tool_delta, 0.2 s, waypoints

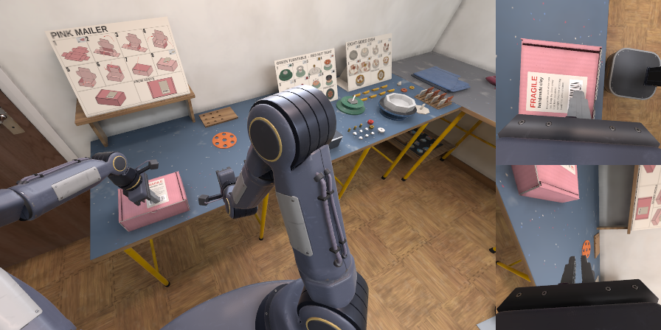R -93 587 467, -35 50 79, -20 -87 46, 10. L -332 652 417, 24 96 10, 40 0 -92, 0. Base. Head -20 48. Camera 741, 0 74 67, 100 0 0

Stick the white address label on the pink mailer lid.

R500499500500500500530 L498501479500500500502 B500500500 E501500
